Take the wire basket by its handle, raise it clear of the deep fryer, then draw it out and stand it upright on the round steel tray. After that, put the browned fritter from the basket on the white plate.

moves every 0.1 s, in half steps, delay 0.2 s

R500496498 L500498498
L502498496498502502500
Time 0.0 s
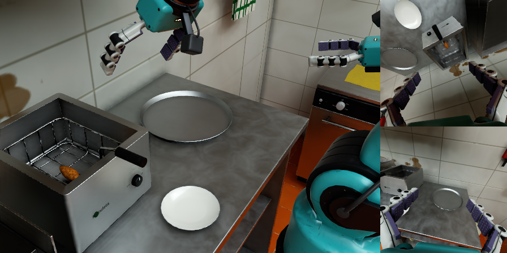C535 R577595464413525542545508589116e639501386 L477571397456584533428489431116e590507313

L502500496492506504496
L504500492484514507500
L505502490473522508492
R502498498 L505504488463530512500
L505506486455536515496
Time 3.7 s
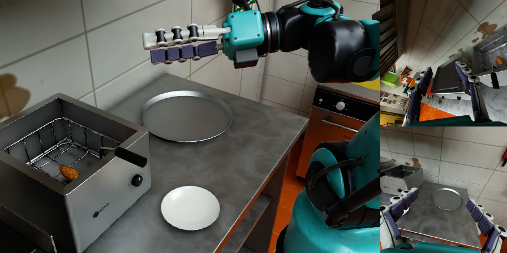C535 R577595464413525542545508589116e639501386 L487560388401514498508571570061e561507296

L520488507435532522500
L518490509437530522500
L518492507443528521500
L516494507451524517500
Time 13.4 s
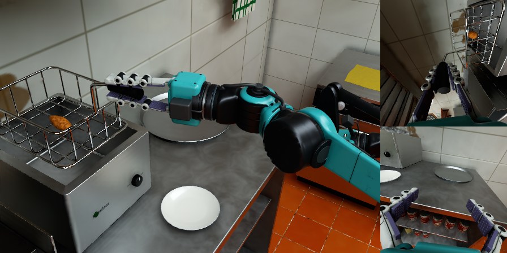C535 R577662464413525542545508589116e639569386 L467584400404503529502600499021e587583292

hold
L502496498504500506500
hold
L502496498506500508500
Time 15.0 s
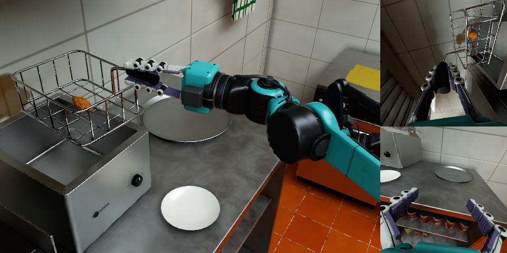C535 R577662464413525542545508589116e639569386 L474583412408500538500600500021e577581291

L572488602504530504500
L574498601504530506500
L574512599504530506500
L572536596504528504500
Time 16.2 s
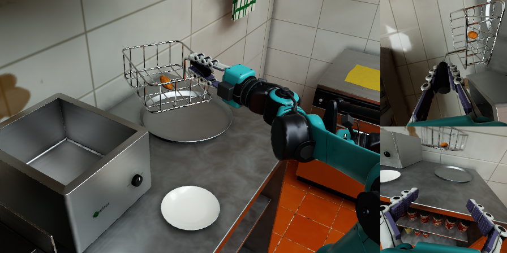C535 R577662464413525542545508589116e639568385 L506603460435499576498600500021e559567314

L527588550504516500500
L520570533
L513552519504508502500
L508530508
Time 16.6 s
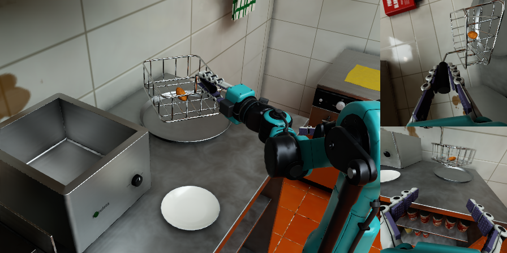C535 R577662464413525542545508589116e639568385 L511619470442499581498600500021e556564335

hold
hold
hold
L500494498506500500500
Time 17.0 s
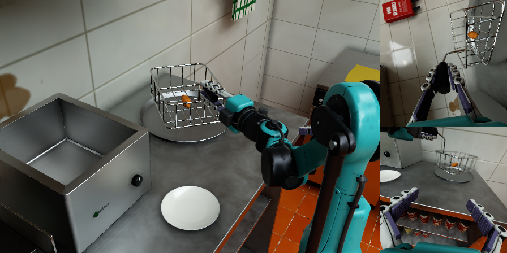C535 R577662464413525542545508589116e639568385 L513628474446500584498600499021e555564344

hold
L500494498508498498500
hold
hold
hold
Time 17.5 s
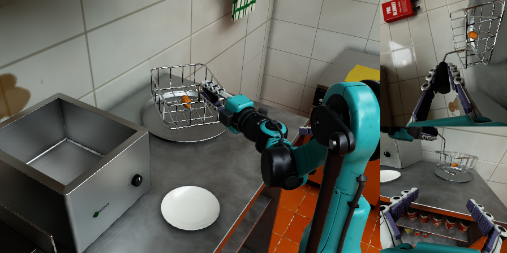C535 R577662464413525542545508589116e639569385 L513628474446500584499600499021e555564344

L502506498
L500516498
L500528500
L500530502
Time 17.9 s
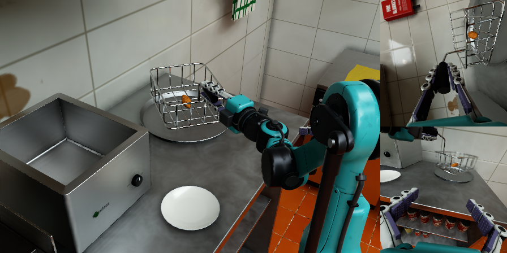C535 R577662464413525542545508589116e639569385 L513628474445500584500600500021e555564345

L500526502
L500522500500500500530
hold
L500504498
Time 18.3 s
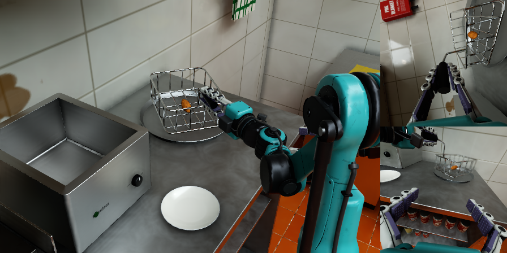C535 R577662464413525542545508589116e639568385 L513634474445500584500600500021e555565351

hold
hold
hold
hold
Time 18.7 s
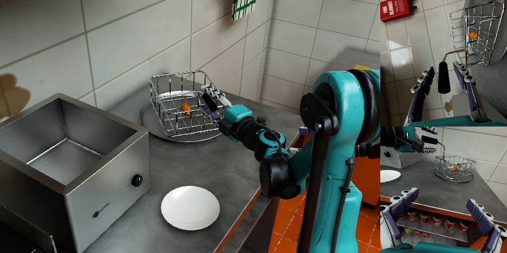C535 R577662464413525542545508589116e639569385 L513636474445500584500600500051e554565354

hold
L513498477
L526496459500502498500
L539496452499506488500
L544492461495510476500
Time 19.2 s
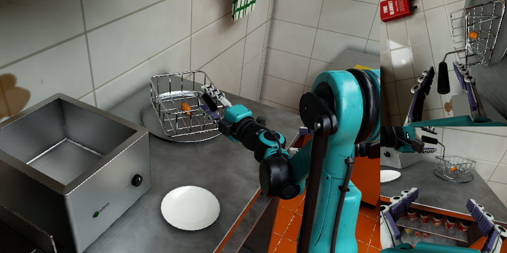C535 R577662464413525542545508589116e639569385 L513636474445500584500600500051e554565354

L541488478496514464500
L538480494496518458500
L534468504501518454500
L529458510503516452500
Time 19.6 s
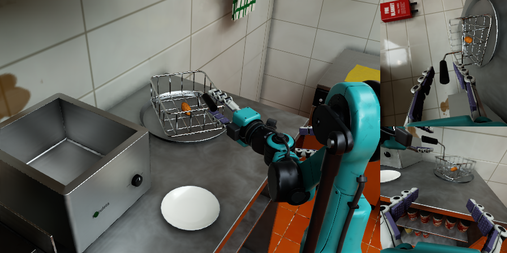C535 R577662464413525542545508589116e639569385 L519635468449507586510600498051e556564341

L523448513505512450500
L517444517505508448500
L507448524503500450500
L496456532499492450500
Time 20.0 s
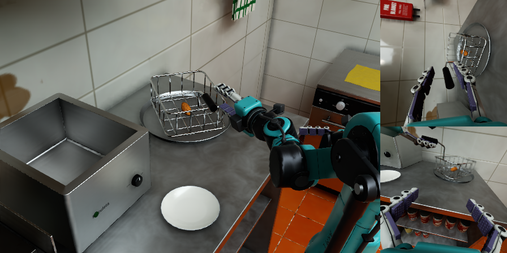C535 R577662464413525542545508589116e639569386 L524630470460518590535594496051e557564326

L484472541493486453500
L475488549487480455500
L469506554482476459500
L465518558478474463500
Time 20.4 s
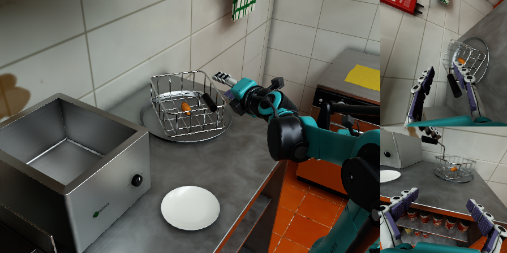C535 R577662464413525542545508589116e639569386 L524623474464529589559581497051e558565322

L462526560476474463500
L462528562476474463500
L462528562476476461500
L462528564478478461500
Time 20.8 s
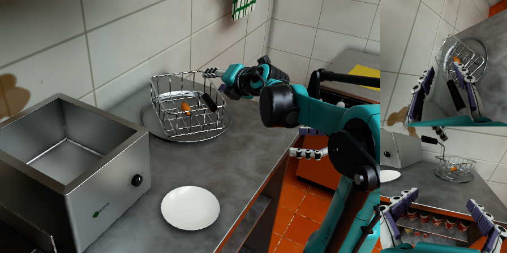C535 R577662464413525542545508589116e639569385 L519625482462544581574568498051e557564333

L462528564478478459500
L462526564480480457500
L464528564480480457500
L464528562481482455500
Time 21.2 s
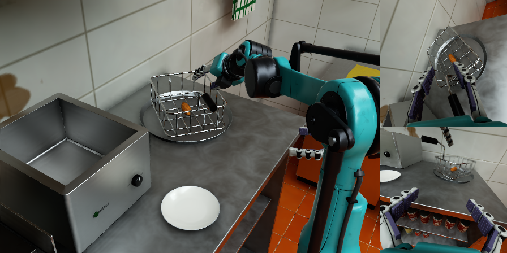C535 R577662464413525542545508589116e639568385 L513631494464563568588548502051e554564349

L464532560480482457500
L465538558479482457500
L467546556478482459500
L469552550478484461500
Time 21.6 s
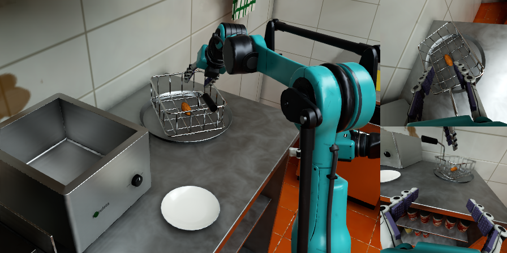C535 R577662464413525542545508589116e639568385 L507636504474578557596526508051e549568365

L475554543482486467500
L482550533485490475500
L489536521491494483500
hold
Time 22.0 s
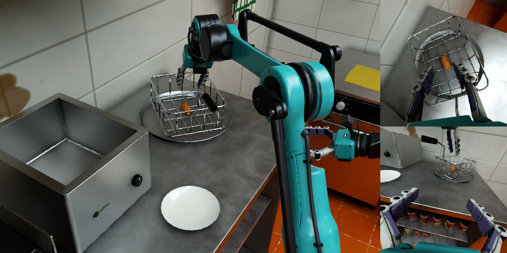C535 R577662464413525542545508589116e639568385 L502644513488588545599506515051e542577382

hold
hold
hold
hold
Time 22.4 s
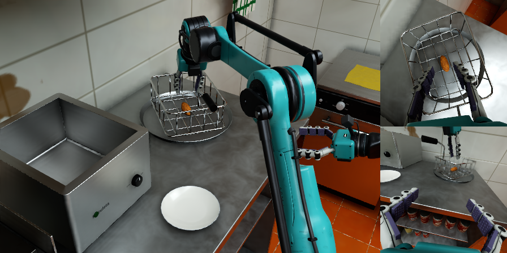C535 R577662464413525542545508589116e639568385 L500649516493591541599500517051e539581388

hold
hold
hold
L500496500
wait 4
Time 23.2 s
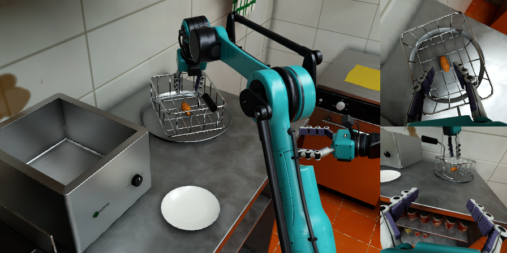C535 R577662464413525542545508589116e639568385 L500649516493591541599500517051e539581388

L505518488500500500497
L505542484500500500496
L502576498
L499594520
L496596534
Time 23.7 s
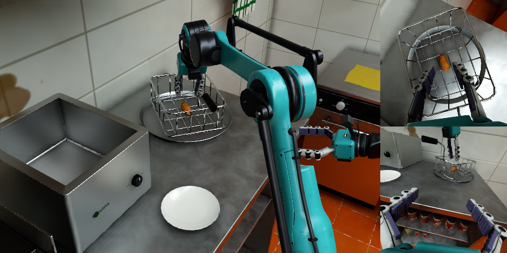C535 R577662464413525542545508589116e639568385 L500653515493591541599500517047e539581388

L496582534500500500494
L497554524
L499528512
L500510504
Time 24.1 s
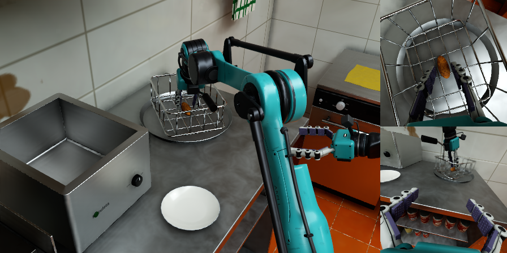C535 R577662464413525542545508589116e639568385 L500667520493591542599500517041e537586393

hold
hold
L500498498500500500486
hold
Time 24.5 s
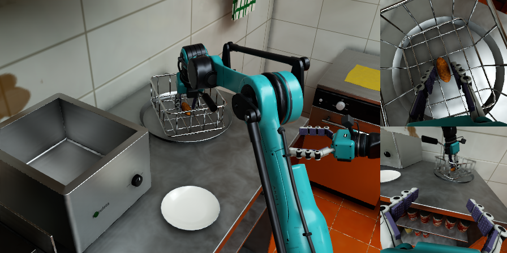C535 R577662464413525542545508589116e639568385 L499670521493591542599500517041e537588396

hold
hold
hold
hold
L502496500500500500497
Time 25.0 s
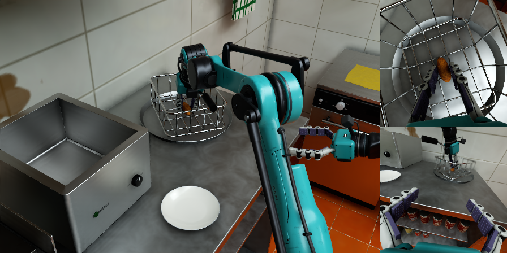C535 R577662464413525542545508589116e639568385 L499670521493591542599500517031e537588396

hold
hold
L500496498
hold
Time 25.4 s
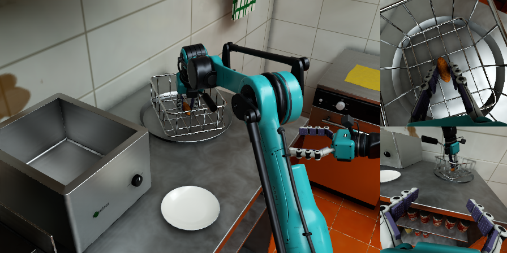C535 R577662464413525542545508589116e639568385 L499670521493591541599500517028e537588396

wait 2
L503480490
L505460482
L506432468
L508408458
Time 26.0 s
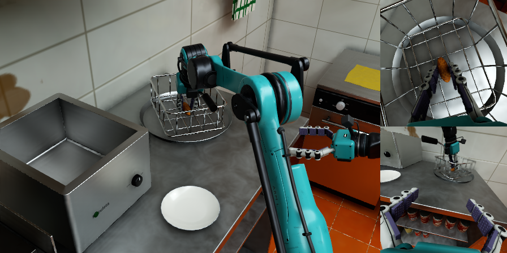C535 R577662464413525542545508589116e639568385 L499670521493591541599500517028e537588396

L509394450
L509392450
L507408456
L506428466
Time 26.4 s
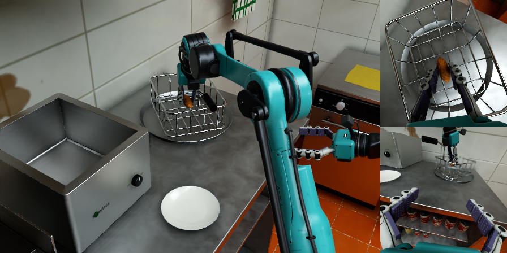C535 R577662464413525542545508589116e639568385 L500658516493591541599500517028e539582389

L503456478
hold
hold
hold
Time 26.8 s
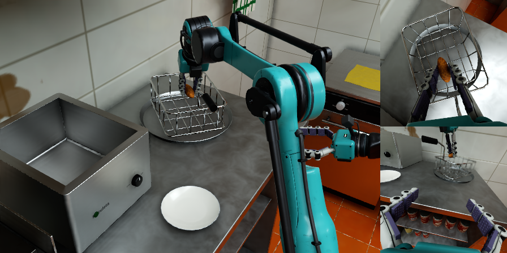C535 R577662464413525542545508589116e639568385 L501646510493591541599500517028e541577383

hold
L485488487
L468480472502498498500
L445474443504494498500
L437472412506492496500
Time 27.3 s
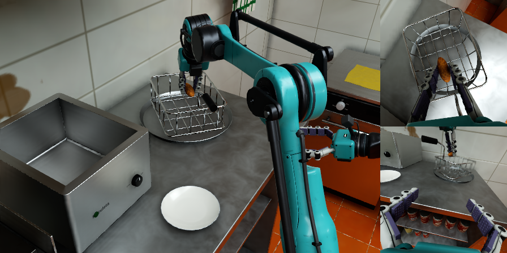C535 R577662464413525542545508589116e639568385 L501645509493591541599500517028e541577382

L443480382506490498500
L460490361508490498500
L483504351508490500500
L501514348506492502500
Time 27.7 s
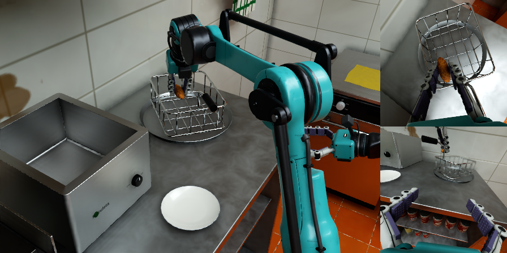C535 R577662464413525542545508589116e639568385 L492642498493590544598498521028e540572373

L515522347506494504500
L523528347504494504500
L529534349504494502500
L531536350504494502500
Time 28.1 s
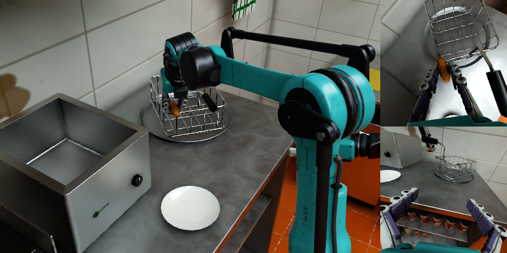C535 R577662464413525542545508589116e639569385 L490643475490588547597498525028e547565354

L533538352506494502500
L533538352506494504500
L533540352506494504500
L531544354506492504500
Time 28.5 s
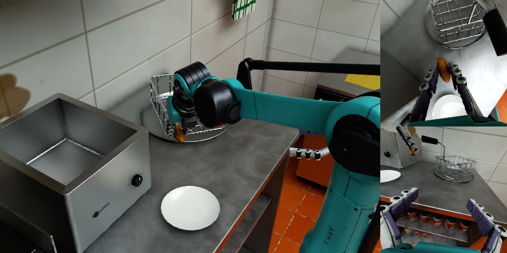C535 R577662464413525542545508589116e639569385 L494649452487586550596498528028e558564335

L528548357506492504500
L528552367504492504500
L524552393504494502500
L519550423502496502500
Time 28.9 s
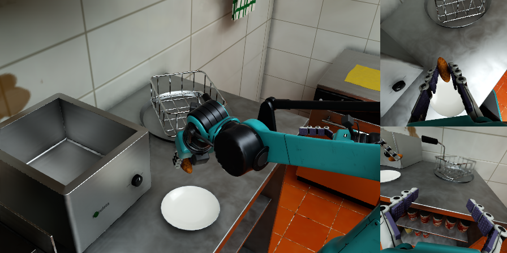C535 R577662464413525542545508589116e639569386 L499656429483583553595499531028e572567318

L511534457
L505518478
hold
hold
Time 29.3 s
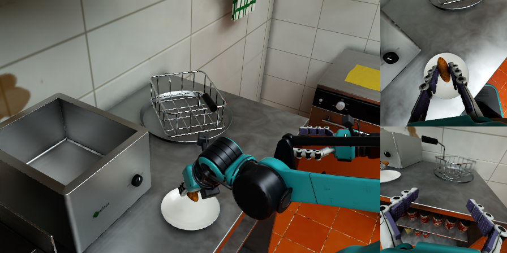C535 R577662464413525542545508589116e639569386 L503664415481582554594500534028e582572311

hold
hold
L500512498
L500528498
L500542496
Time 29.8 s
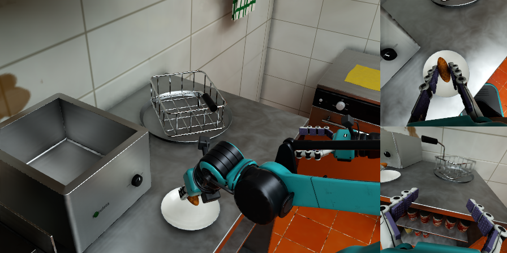C535 R577662464413525542545508589116e639569386 L503665414480582554594500534028e583572311

L500546496
L500540496
L500530496500500500514
L500518498
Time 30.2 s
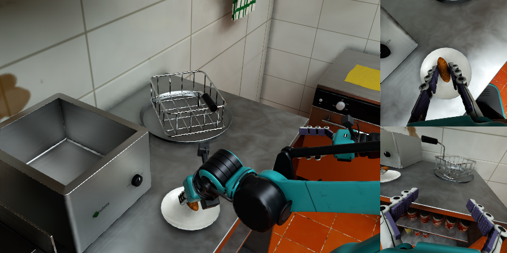C535 R577662464413525542545508589116e639569386 L503671414480582554594500534028e579570315

hold
hold
hold
hold
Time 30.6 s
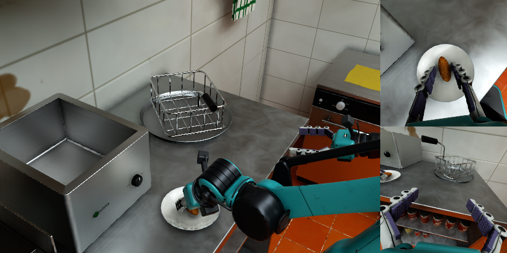C535 R577662464413525542545508589116e639569386 L503675414480582554594500534042e576568318

hold
hold
hold
hold
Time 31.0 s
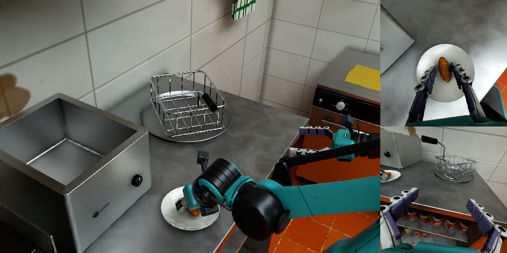C535 R577662464413525542545508589116e639569386 L503675414480582554594500534042e576568318

hold
hold
L505480490500500500503
L507460480500500500509
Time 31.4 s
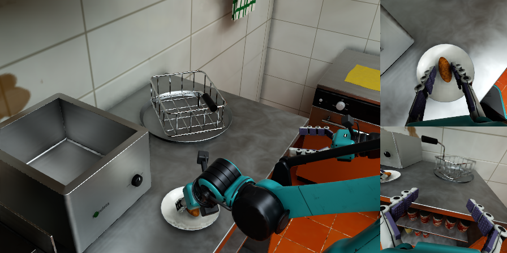C535 R577662464413525542545508589116e639569386 L503675414480582554594500534042e576568318

L512432467496500498500
L517412457494500498513
L519394451488500495500
L519386451484500495506
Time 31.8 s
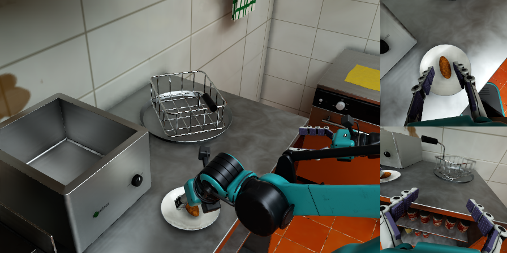C535 R577662464413525542545508589116e639569386 L503669411481583553594500534054e582571313

L519386451482500493500
L517394455482498493503
L514412461484498495500
L510432471488500495500
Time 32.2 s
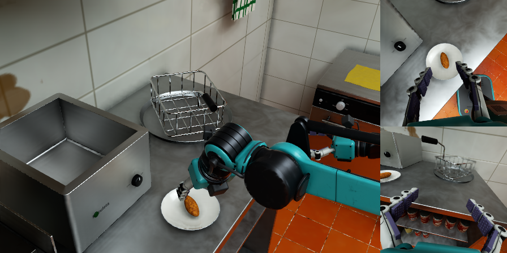C535 R577662464413525542545508589116e639569386 L506652404484587546594500534066e593580303

L505456480492500498500
hold
hold
hold
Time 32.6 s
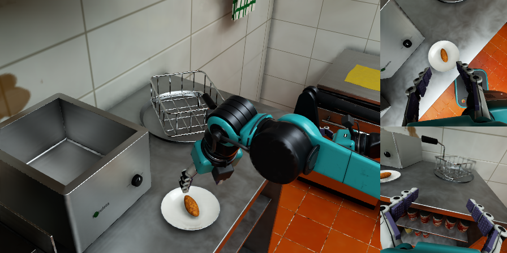C535 R577662464413525542545508589116e639569386 L508642399485590540594500534067e596582302

hold
hold
hold
hold
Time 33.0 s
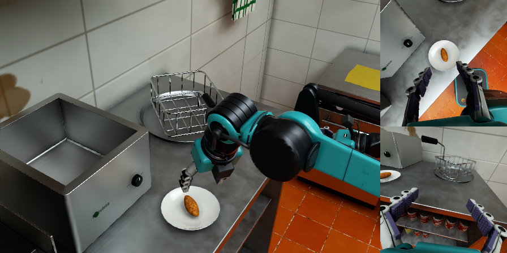C535 R577662464413525542545508589116e639569386 L508642399485591540594500535067e596582302

hold
hold
hold
hold
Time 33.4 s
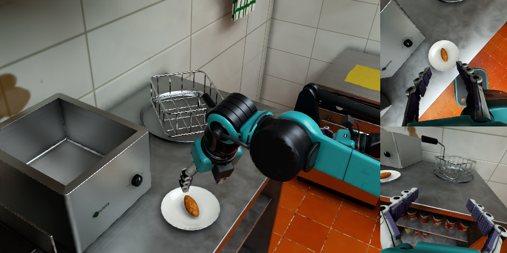C535 R577662464413525542545508589116e639569386 L508642399485591540594500535067e596582302

done
